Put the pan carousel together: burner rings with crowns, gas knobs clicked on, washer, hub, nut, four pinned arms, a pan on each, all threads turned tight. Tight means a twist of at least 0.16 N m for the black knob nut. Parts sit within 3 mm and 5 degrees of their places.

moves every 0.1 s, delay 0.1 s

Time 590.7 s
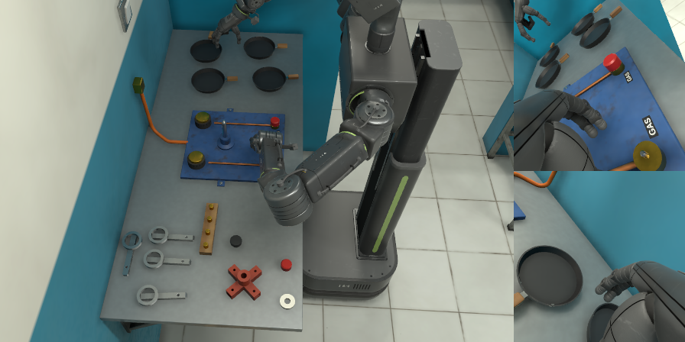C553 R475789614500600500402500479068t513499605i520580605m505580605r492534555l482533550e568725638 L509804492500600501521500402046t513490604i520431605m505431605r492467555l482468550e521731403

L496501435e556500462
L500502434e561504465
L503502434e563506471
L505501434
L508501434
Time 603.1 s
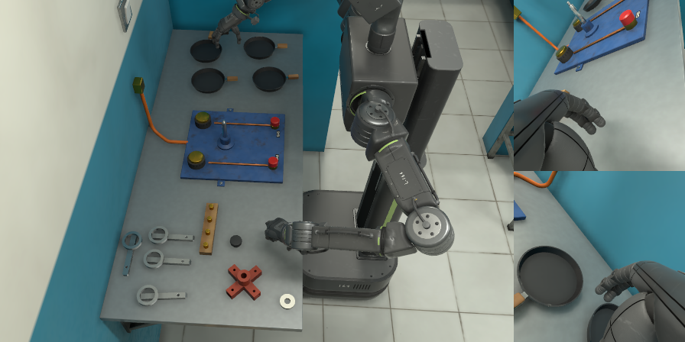C553 R475789613500600500402500479068t513499605i520580605m505580605r492534555l482533550e567726638 L521806416500600501565501424057t513495604i520426606m505426605r492466555l482467549e598732384

L507502433499473500500e522502509
L507503433500473500500e519502508
L507502435500473500500e512504506
L506502443499477500500
L505501455499482500500
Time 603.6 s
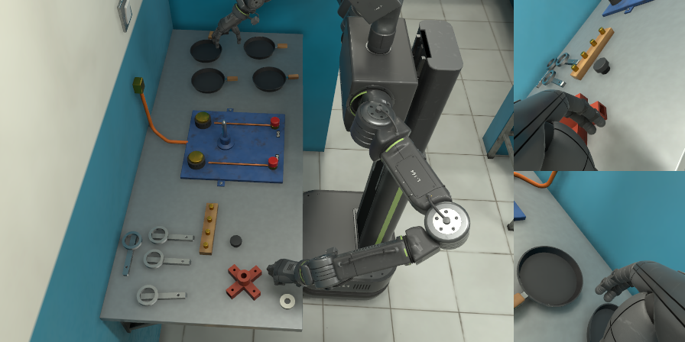C553 R475789613500600500402500479068t513499605i520580605m505580605r492534555l482533550e567726638 L524807387500600501590501457057t513495604i520426606m505426605r492466555l482467549e609733388

L502501472499489500500
hold
L500500496499498500500
hold
hold
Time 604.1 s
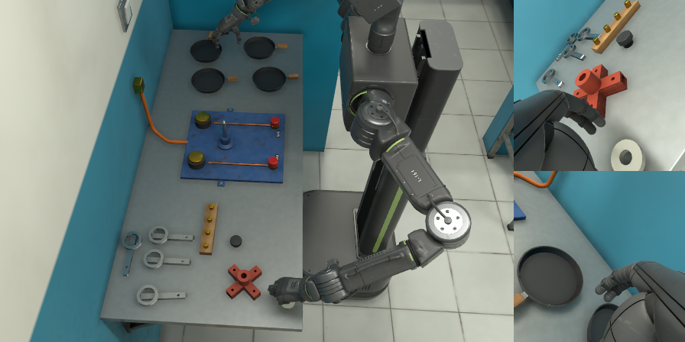C553 R475789613500600500402500479068t513499605i520580605m505580605r492534555l482533550e567725638 L524808377500600500595500469057t513495604i520426606m505426605r492466555l482467549e610734389

L500507501
L500514502
L500521502
L500522501
L500520501
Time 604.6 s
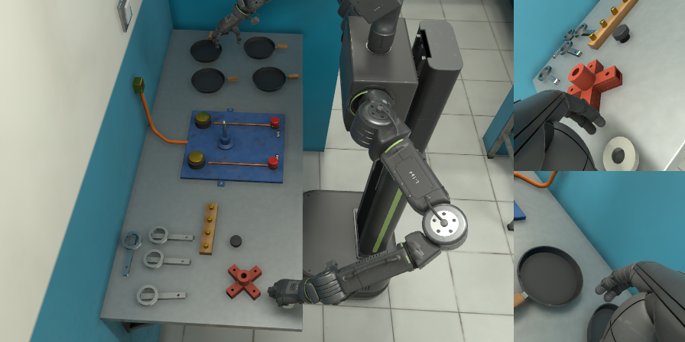C553 R475789613500600500402500479068t513499605i520580605m505580605r492534555l482533550e567725638 L524813378500600500595500469057t513495604i520426606m505426605r492466555l482467549e608735388

L500516500
hold
L501504500
hold
hold
Lt500496500i500502499m500503500
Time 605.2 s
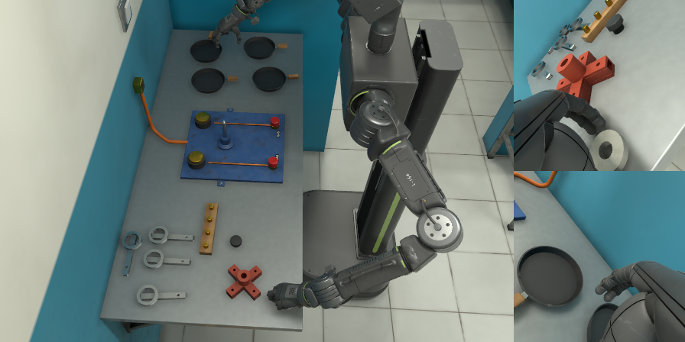C553 R475789613500600500402500479068t513499605i520580605m505580605r492534555l482533550e567725638 L524818378500600500595500469056t513495604i520426606m505426605r492466555l482467549e606737387

Lt500491500i500507499m501509500
Lt500487500i500512500m500512500
Lt500488500i500513500m500512500
Lt500499500i500501500m500501500
Lt500493499i500501499m500501499r500500499
Lt501488498i499503500m500504499r500500497l501500498
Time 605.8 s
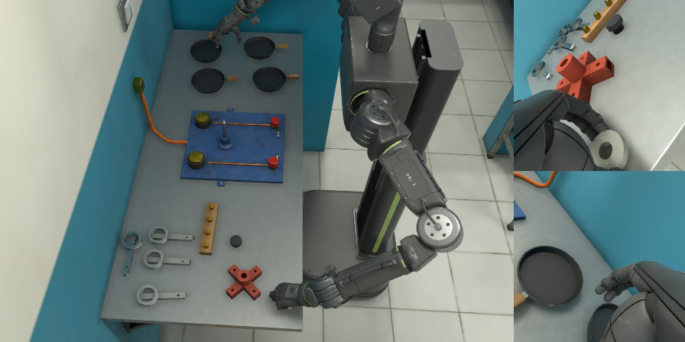C553 R475789613500600500402500479068t513499605i520580605m505580605r492534555l482533550e567725638 L524818378500600500595500469036t513486604i520437605m505436605r492466555l482467549e606737387

Lt501486498i499506500m500506499
L500498501t501486497i499508499m500508498
L498488503t501486497i499509498m500508498r500500498l500500498
L495477507t501488498i499508499r500500498
L485472519t500491498i500506499m500505499r500500498l500500498
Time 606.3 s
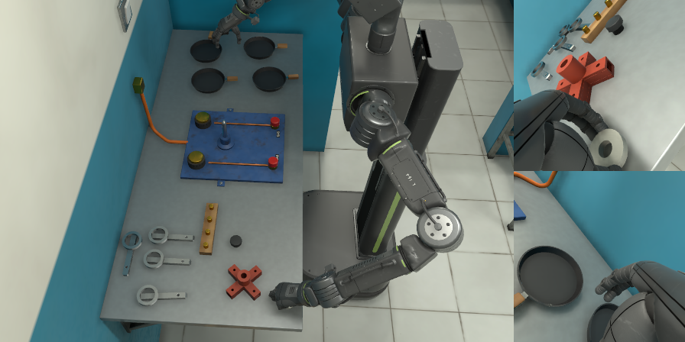C553 R475789613500600500402500479068t513499605i520580605m505580605r492534555l482533550e567725638 L524817378500600500595500469034t513483604i520437605m505437605r492466552l482467547e606736387

L475473532r500500498l501499498
L466476543t500490498r500500498e479485491
L463479549t501488498i499506499m500506499r500500498l500499498
L462482552t502486498r500499498
L464485555t502485498i499507499m500507499
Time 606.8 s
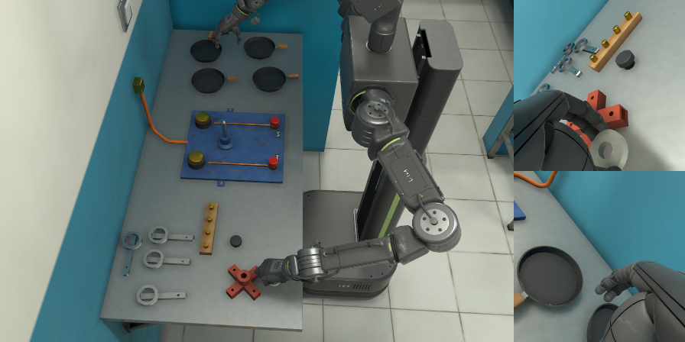C553 R475789613500600500402500479068t513499605i520580605m505580605r492534555l482533550e567725638 L512806392500600499595499469034t512484604i520438605m505437605r492467549l483466544e600729384

L465486557t502485497l500499499
L467487558t501485497m500507498r500499499e459505493
L469487559e454507496
L470487560
L472487561
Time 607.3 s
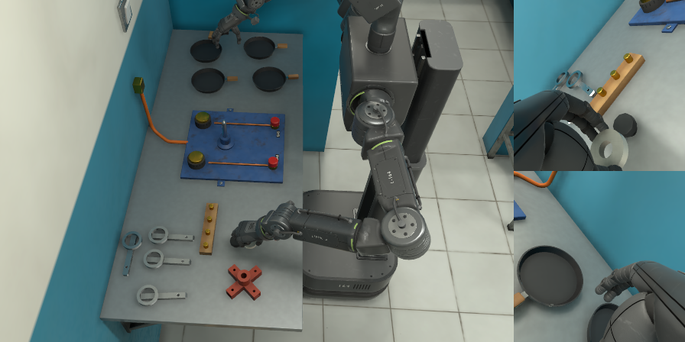C553 R475789613500600500402500479068t513499605i520580605m505580605r492534555l482533550e567726638 L497800417501600499595499469034t513483604i520437605m505437605r492465547l482465543e582729381

L474487561i499508498r499499499
L477488562
L479487563
L482488564
L483487564e436496526
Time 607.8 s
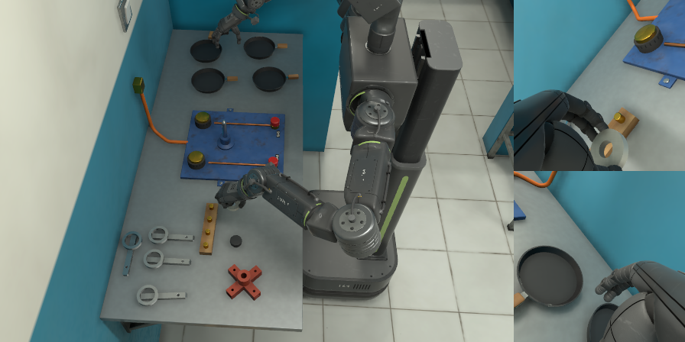C553 R475789613500600500402500479068t513499605i520580605m505580605r492534555l482533550e567726638 L484795445500600499595499469033t513483604i520437605m505438605r491464547l482465543e555729383

L486488565e437494532
L487487565e439494538
L490487566t502486497i498510499m500502500e442495543
L492488566e446497547
L494488566e451497551
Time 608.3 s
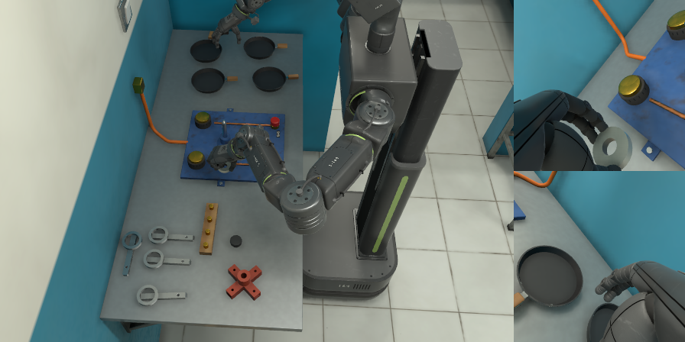C553 R475789613500600500402500479068t513499605i520580605m505580605r492534555l482533550e567726638 L477789474500600500595500470032t512483604i520437605m505440604r491464547l482465543e527727398

L496488566e456498555
L498488566e461497557
L500488564e467494557
L501489556e474487555
L503492544e483486544
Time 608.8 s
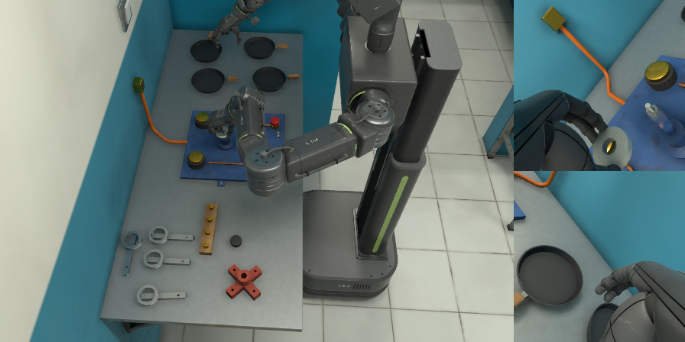C553 R475789614500600500402500479068t513499605i520580605m505580605r492534555l482533550e568726638 L475784504500600499595499469032t512482604i520437606m505440605r491464547l482465543e507725422

Re498500500 L502495526e491490527
hold
hold
hold
hold
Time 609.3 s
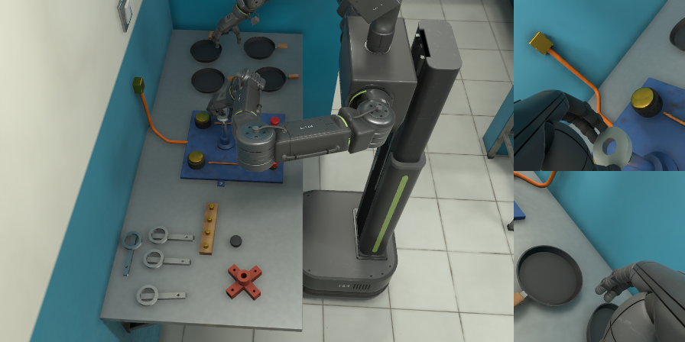C553 R475789614500600500402500479068t513499605i520580605m505580605r492534555l482533550e567725638 L475782516500600500595500470032t512482604i520437606m505440605r491464547l482465543e503721434

hold
hold
L502507499
L502515499
L502518499
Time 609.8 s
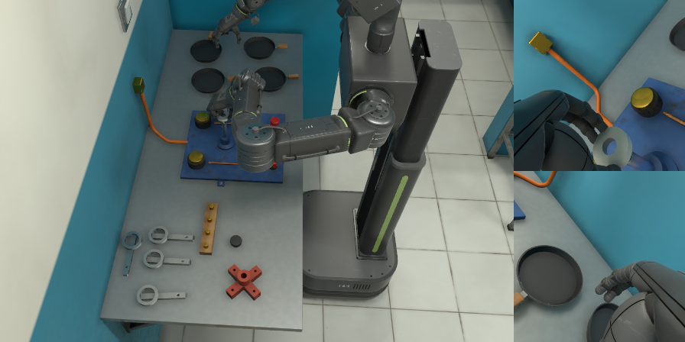C553 R475789614500600500402500479068t513499605i520580605m505580605r492534555l482533550e567725638 L475783516500600500595500469032t512482604i520437606m505440605r491464547l482465543e503722434

L501515499
L501512499
L501512499
L501514498
L501517498
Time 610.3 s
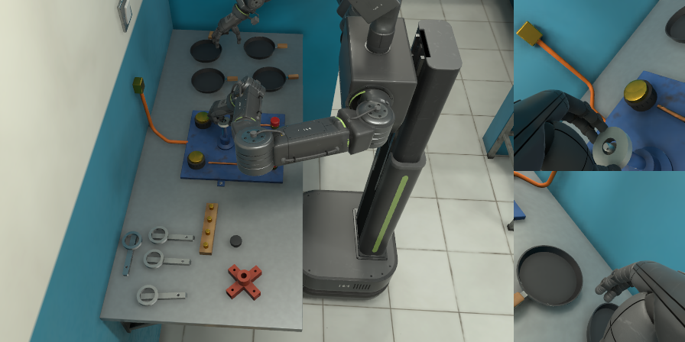C553 R475789614500600500402500479068t513499605i520580605m505580605r492534555l482533550e567725638 L475790516500600500595500469032t512482604i520437606m505440605r491464547l482465543e502726435

L501519499
L501521499e499509505
L501521499t503487497e499509505
L501521499e500513503
L501520499e500513504
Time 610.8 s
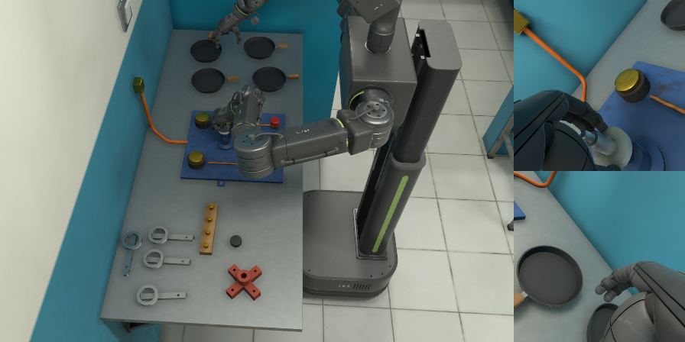C553 R475789614500600500402500479068t513499605i520580605m505580605r492534555l482533550e567725638 L475799516500600500595500469032t512482604i520437606m505440605r491464547l482465543e502731436

L501518499e500511504
L501512499e500507503
Le500504502
hold
hold
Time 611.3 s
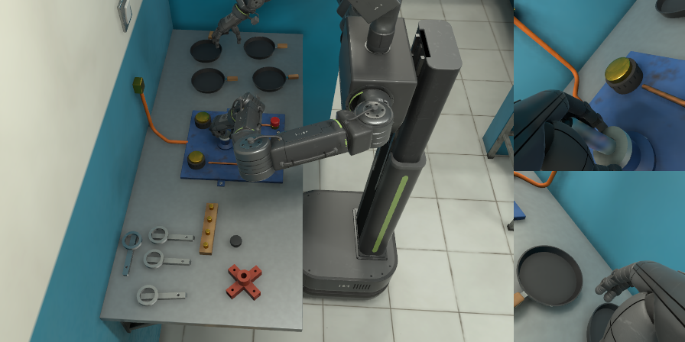C553 R475789614500600500402500479068t513499605i520580605m505580605r492534555l482533550e567725638 L475805516500600500595500469032t513482604i520436606m505440605r491464547l482465543e502735437

Lt501490498i499508498
Lt500497500i500503500m500501500
Lt500501500i500499500m500499500
Lt500501500i500499500m500498500
L501500499t500502500i500498500m500498500
Lt500502500i500497500m500497500
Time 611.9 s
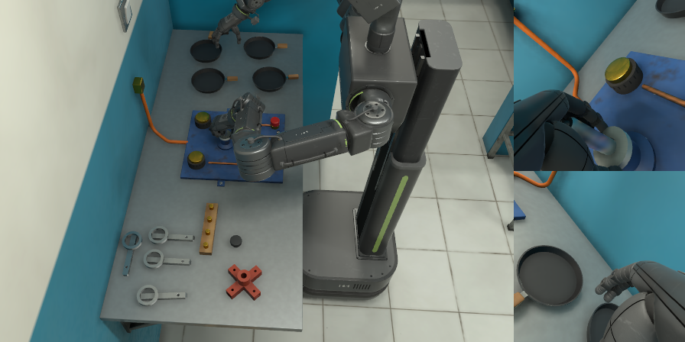C553 R475789614500600500402500479068t513499605i520580605m505580605r492534555l482533550e567725638 L475805516500600500595500469035t513484604i520435606m505439605r491464547l482465543e502735437

Lt500506500i500495500m500494500r500501501l500501501
Lt500508500i500494500m500491500l500500502
Lr500500504l500502504
Lr500501504l500501502
Lr500501506l501502504
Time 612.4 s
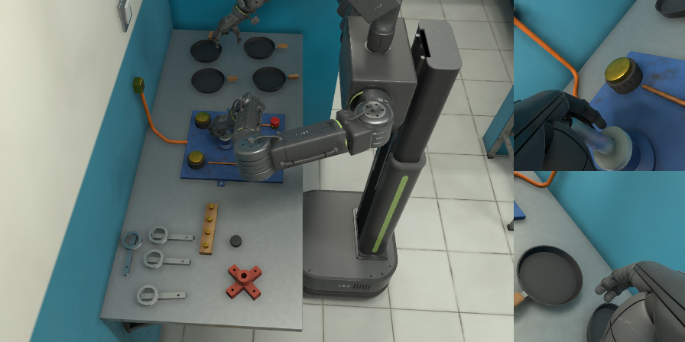C553 R475789614500600500402500479068t513499605i520580605m505580605r492534555l482533550e567725638 L475805516500600500595500469050t513492604i520429606m505430605r491465548l482465545e502735437

Ll501501503
L501497499r500500504l501501503
L501484499r500500502
L501469499l500500501
L501457499
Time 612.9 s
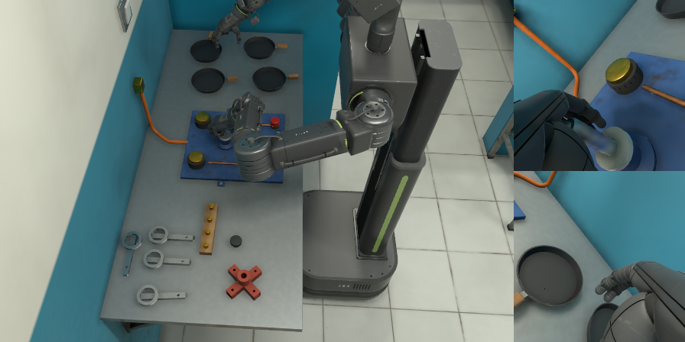C553 R475789614500600500402500479068t513499605i520580605m505580605r492534555l482533550e567725638 L476804516500600500595500469052t513493604i520428606m505429605r491466555l482468549e502734437

L502455496
L503465487e505478484
Re498500500 L504479476e508484477
L506493460e515493463
L508500447e522496453
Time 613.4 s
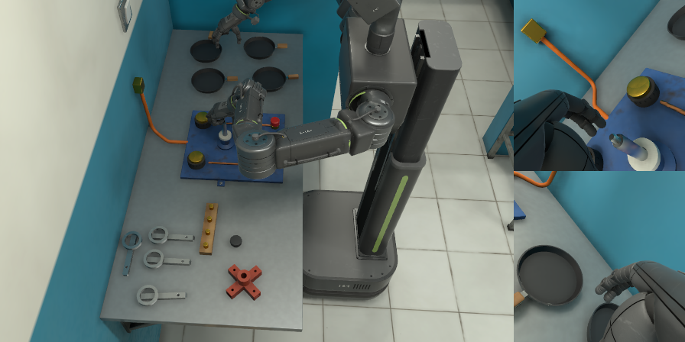C553 R475789614500600500402500479068t513499605i520580605m505580605r492534555l482533550e568726638 L476788512500600500595500469052t513493604i520428606m505429605r491466555l482468550e504725431

L510506439e530501445
L511506436e536501445
L511506437e541503447
L510505437e546500449
L510505437
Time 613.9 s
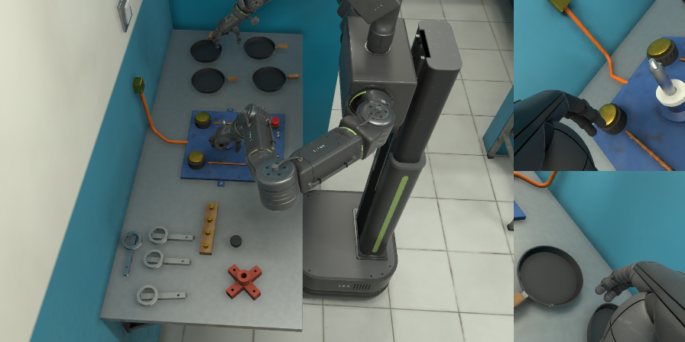C553 R475789613500600500402500479068t513499605i520580605m505580605r492534555l482533550e568726638 L480790486500600500595500469052t513493604i520428606m505429605r491466555l482468550e518725407

L510506436
L510506436
L510506436
L510506437
L510505437
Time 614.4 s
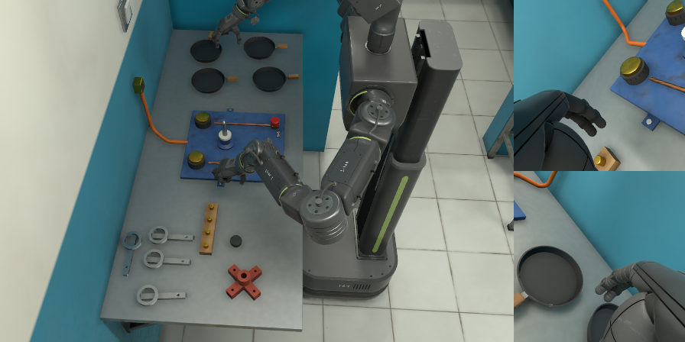C553 R475789613500600500402500479068t513499605i520580605m505580605r492534555l482533550e567725638 L484792458500600500595500469052t513493604i520428606m505429605r491466555l482468550e543727388

L510505437
L510505437
L510506437
L510506437e545508498
L510506437
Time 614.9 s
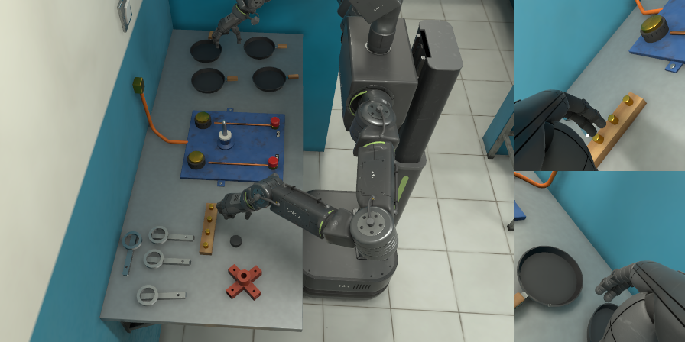C553 R475789613500600500402500479068t513499605i520580605m505580605r492534555l482533550e567725638 L488795430500600500595500469052t513493604i520428606m505429605r491466555l482468550e569730381

L510505437
L510505437
L510505439
L508504448
L507503459
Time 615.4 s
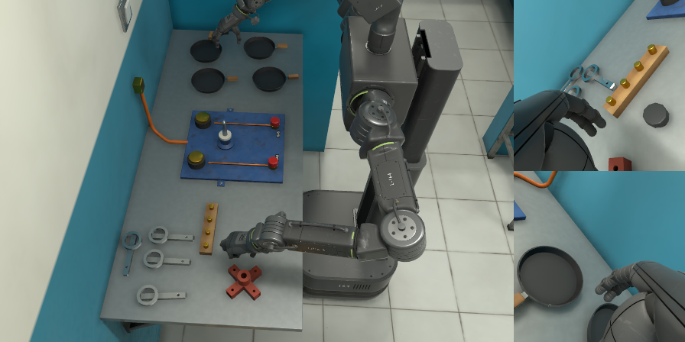C553 R475789613500600500402500479068t513499605i520580605m505580605r492534555l482533550e567725638 L492798402500600501595500469052t513493604i520428606m505429605r491466555l482468550e584732381

L504502475
Le504505501
hold
hold
hold
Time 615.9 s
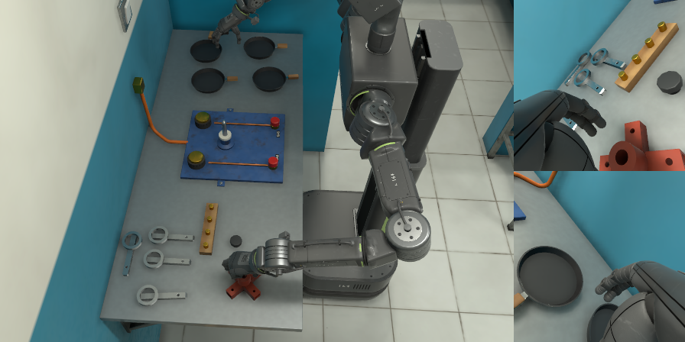C553 R475789613500600500402500479068t513499605i520580605m505580605r492534555l482533550e567725638 L494799391500600500595500469052t513493604i520428606m505429605r491466555l482468550e586733381

hold
L501507501t500499500i500501499m500501500
L502515501t500495500i500501500m500502500
L502522501t500499500i500501500m500501500
L502524501
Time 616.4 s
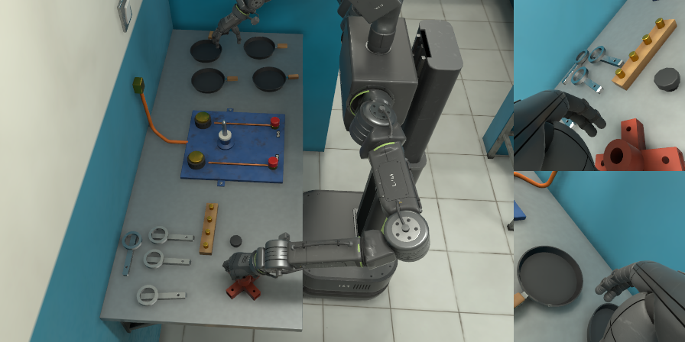C553 R475789613500600500402500479068t513499605i520580605m505580605r492534555l482533550e567725638 L494802391500600500595500469049t513491604i520429605m505430605r491466555l482468550e586733381

L501521501
L501516500
L501510500
L501504500
hold
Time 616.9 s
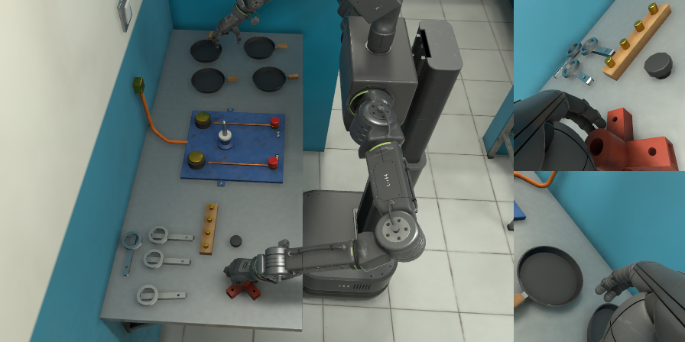C553 R475789613500600500402500479068t513499605i520580605m505580605r492534555l482533550e567725638 L494810391500600500595500469050t513492604i520429606m505430605r491466555l482468550e582732381

hold
Lt500497500i500502500m500502500
Lt500491500i500508500m500508500
Lt500488500i500512500m500512500
Lt500489500i500512500m500512500
Lt500495500i500506500m501505500
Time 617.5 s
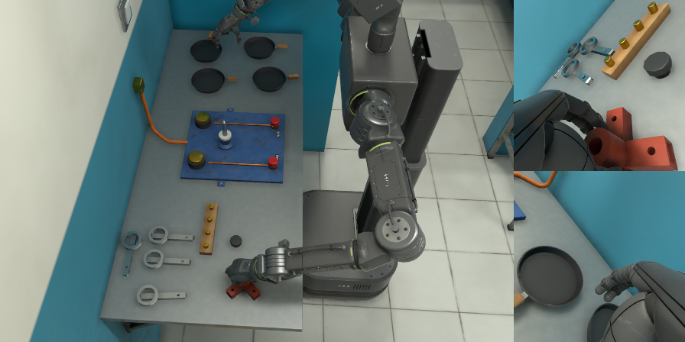C553 R475789613500600500402500479068t513499605i520580605m505580605r492534555l482533550e567725638 L494810391500600500595500469032t513483604i520438606m505438605r491466555l482468550e582732381

Lt501494499i499502499m500502499
Lt502482495i499506498m500506497r500500498l501499498
Lt503472490i498512496m499512495
L501497501t502477492i499510497m500511496r500500497
L500488503500501501500t501481495i499512498m500511497l500500498
L499477508t501480494i499513497m500512496r500500498
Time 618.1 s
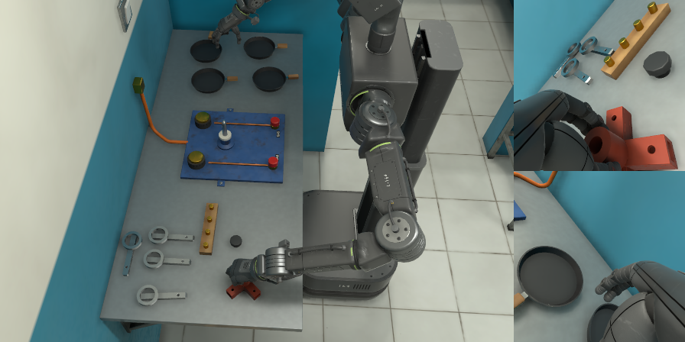C553 R475789613500600500402500479068t513499605i520580605m505580605r492534555l482533550e567725638 L494810391500600500595500469027t513479604i520440605m504439605r492466553l482467548e582732381

L497473522t501477493i498514497m500513496r500500498l500500498
L495477536t502474490i498515495m500514495r500500498l500500498
L493480550t503472490r500500498
L491481557r500500498l500499498
L490482561500500500500r500499498
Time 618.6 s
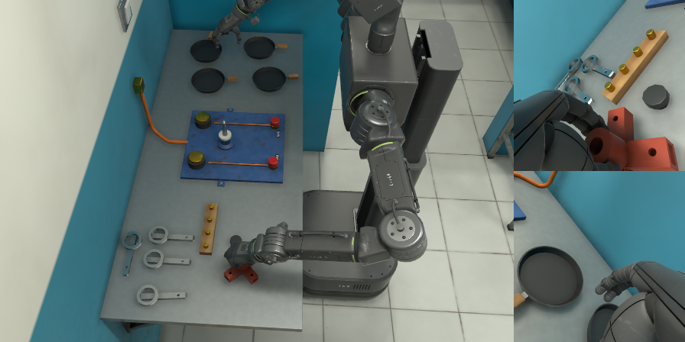C553 R475789613500600500402500479068t513499605i520580605m505580605r492534555l482533550e567725638 L492801402500600500595500469027t512480604i520441605m505441605r492466550l482467545e583731381

L490483561
L491483562
L491483561
L491483561i498514496r500499499l500499499
L490484561
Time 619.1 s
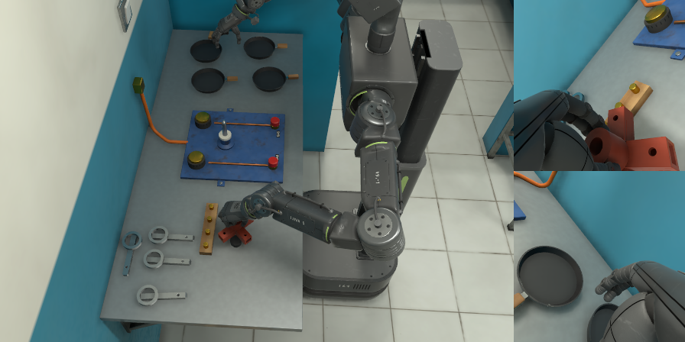C553 R475789613500600500402500479068t513499605i520580605m505580605r492534555l482533550e567725638 L488794429500600499595500469027t512480604i520441605m505441605r492465548l482466544e569729381

Re499501500 L490484562e444489514
L491483562e441487520
L491483561e440486525
Re498498500 L491483561e442487530
L491483561e443488534
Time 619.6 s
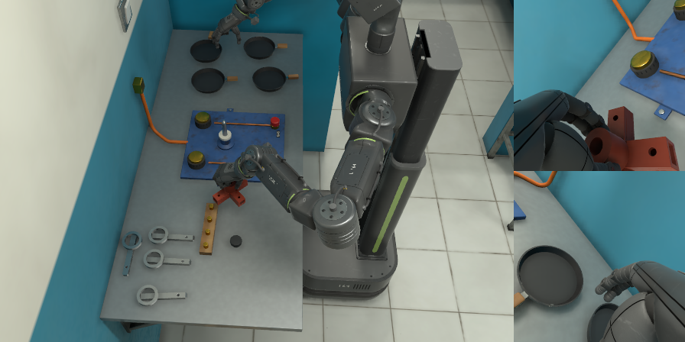C553 R475789613500600500402500479068t513499605i520580605m505580605r492534555l482533550e568726638 L483788457500600499595500469027t512480604i520441605m505441605r492465548l481465543e544725387

L491483561e445487540
L491483560e449486544
L491483560e453488548
L491483560e457490552
L491483561e462490552
